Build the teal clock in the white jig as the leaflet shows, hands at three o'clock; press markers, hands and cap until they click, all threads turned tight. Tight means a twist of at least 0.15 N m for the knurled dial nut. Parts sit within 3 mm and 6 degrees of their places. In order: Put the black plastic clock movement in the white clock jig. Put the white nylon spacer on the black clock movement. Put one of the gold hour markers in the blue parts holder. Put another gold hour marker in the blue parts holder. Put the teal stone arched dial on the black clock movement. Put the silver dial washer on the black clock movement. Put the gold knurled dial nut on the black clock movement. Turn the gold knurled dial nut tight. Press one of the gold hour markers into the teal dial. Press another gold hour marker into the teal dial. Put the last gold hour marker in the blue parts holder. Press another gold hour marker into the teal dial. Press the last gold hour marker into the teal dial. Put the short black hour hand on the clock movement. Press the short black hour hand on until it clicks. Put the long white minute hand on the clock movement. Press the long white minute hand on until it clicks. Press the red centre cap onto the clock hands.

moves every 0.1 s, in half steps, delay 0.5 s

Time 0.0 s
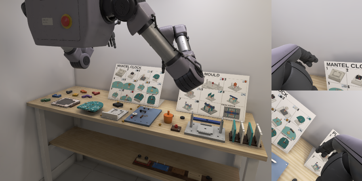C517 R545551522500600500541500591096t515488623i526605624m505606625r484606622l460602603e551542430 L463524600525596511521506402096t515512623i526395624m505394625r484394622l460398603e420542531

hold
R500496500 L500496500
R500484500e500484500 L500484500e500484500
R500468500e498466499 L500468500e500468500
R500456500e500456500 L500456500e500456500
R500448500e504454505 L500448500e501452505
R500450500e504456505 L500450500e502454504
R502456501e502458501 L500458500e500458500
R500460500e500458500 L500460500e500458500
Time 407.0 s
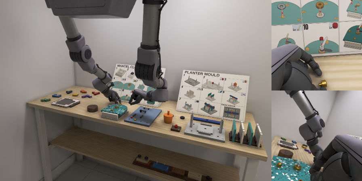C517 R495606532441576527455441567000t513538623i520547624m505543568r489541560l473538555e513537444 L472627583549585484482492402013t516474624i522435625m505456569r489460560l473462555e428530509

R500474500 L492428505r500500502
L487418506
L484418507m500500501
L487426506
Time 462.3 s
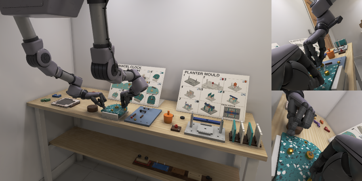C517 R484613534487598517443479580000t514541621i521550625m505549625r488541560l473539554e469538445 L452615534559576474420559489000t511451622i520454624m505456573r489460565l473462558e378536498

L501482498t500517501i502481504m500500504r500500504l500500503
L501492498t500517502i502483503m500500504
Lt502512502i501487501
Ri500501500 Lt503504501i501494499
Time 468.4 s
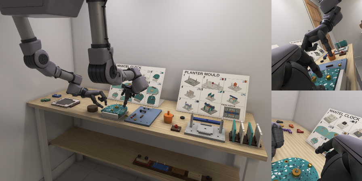C517 R484602534463589526492470595071t515488623i526603625m505543574r489540566l473538560e469538434 L453612534559576474420559489006t515468624i522439625m505456574r489460566l473462559e377537494

R500506496517476480500t500510489i499490493
R500506496517476480500t500510486i499490489
R500508496519476481500t500510490i499491487
R499508495519476481500t500510494i499491490
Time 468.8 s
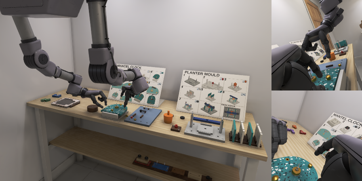C517 R484603534469590529480464591052t515502624i525594626m505543574r489540566l473538560e470538433 L453612534559576474420559489006t515468624i522439625m505456574r489460566l473462559e377537494

R500506496517476480500t500511498i499491495
R500508496517476480500t500507500i499490499
R500508496518476478500t500504500i499495500
R500508496519476481500i499495500
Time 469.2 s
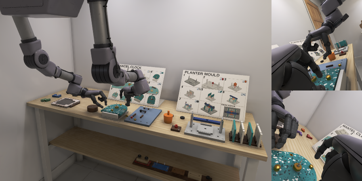C517 R485605533477590536459457580032t515515610i524580615m505543574r489540566l473538560e473538433 L453612534559576474420559489006t515468624i522439625m505456574r489460566l473462559e377537494

R499508495519476481500
R500506496517476480500
R500508496517476480500t500498500
R500508496517476480500t501501499i500497498m500500498r500500499l500500499
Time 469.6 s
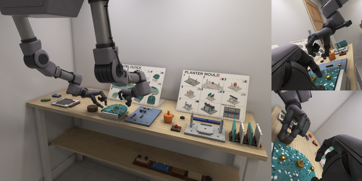C517 R485606532484588545439456565017t515525609i523569610m505543574r489540566l473538560e475538434 L453612534559576474420559489006t515468624i522439625m505456574r489460566l473462559e377537494

R501508494517476480500t500501500i500501500m500500499r500499500l500499500
R501508494517476480500t500501500i500499500
R503510495518476478500t500501501i500502501m500500501l500500501
R500508496517478480500
